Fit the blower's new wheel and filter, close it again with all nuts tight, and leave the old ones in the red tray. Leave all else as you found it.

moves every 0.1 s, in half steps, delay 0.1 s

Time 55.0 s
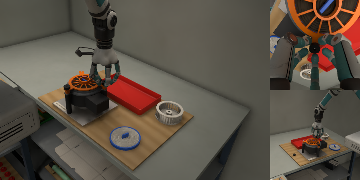C532 R477624458500600499589500547034t500476646i523492646m515520647r485521647l477492646e447484398

R502498496500604500500
R502498496500604500500
R500498497500604500500
R500498497500604500500
R500498497500604500500
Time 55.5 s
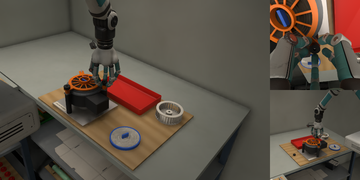C532 R477624458500600500588500453034t500476646i523492646m515520647r485521647l477492646e447484398

R500498497502604499500
R500498497502604499500
R499498496500604500500
R500498497500604500500
R500498497500594500500
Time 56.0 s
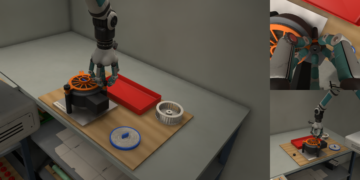C532 R477624458500600500520500402034t500476646i523492646m515520647r485521647l477492646e447484398

R500498497500556500500
R500498497500520500500
hold
hold
Rt500501501i499501500m499499500r502498500l502500500
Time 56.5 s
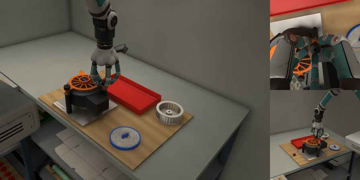C532 R477624458500600500475500403034t500476646i523492646m515520647r485521647l477492646e447484398

R500498497500498500500t500504501i496502500m497496500r503496500l504501500
Rr503495500
R500498497500496500500t500506500i495501500m497496500r503495500l504502500
R500498497500484500500t500505500i495501500m497496500r503495500l504502500
R500498497500466500500t500502499i498501500m498498500r501499499l502501500
R500498497500434500500t500505497i495502497m496494497r505494496l505502497
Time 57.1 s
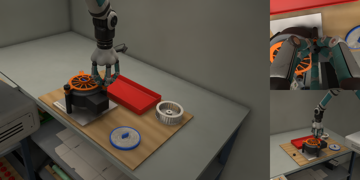C532 R477624458500600500485500401023t500481648i518494647m511516647r488516648l482494647e447484398

R500498497501408502500t500509494i489503493m493489492r509489491l511504493
R500498497501396502500t500512493i485504491m491486490r512486490l515505491
R500498497502394499500i486504492l513505492
R500496497502394499500r510487491
R500496497500394500500
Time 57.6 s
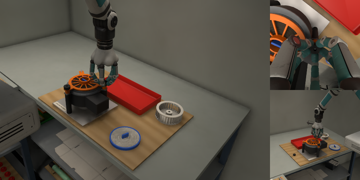C532 R476624458500600500566500425020t500482646i517494645m510515646r489515646l484495645e447484398

R502496499500392500500m493487491
R502496499500392500500
R502496499500394500500
R502496499500394500500
R502496499500394500500
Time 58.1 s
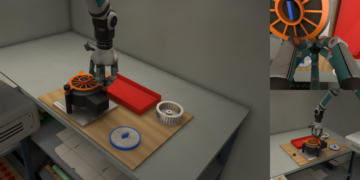C532 R477624458500600500600500505020t500482646i516494645m510515645r489515646l483494645e447484398

R502496499500394500500
R502496499500394500500
R502496499500392500500
R502496499500392500500
R500496497500394500500
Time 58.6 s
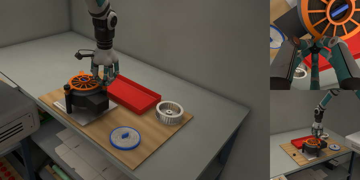C532 R477624458500600500550500586020t500482646i516494645m510515645r489514646l483494645e447484398

R500496497500394500500
R502496499500394500500
R502496499500394500500
R500496497501394502500m493487492r509487491
R500496497501392502500
